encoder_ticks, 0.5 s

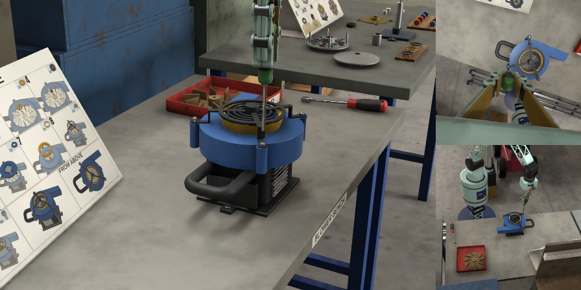R joints -6 22 106 0 51 23, 710 67 319, 0 0 -100, -29 -96 0, 30. Torso joints 104. Base. Camera 817 1106 603, -3 -92 -40, -100 3 0
1984,2301,3258,2048,2633,2307,30,104,0,0,2048

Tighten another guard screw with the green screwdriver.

1984,2301,3257,2048,2634,1768,0,104,0,0,2048
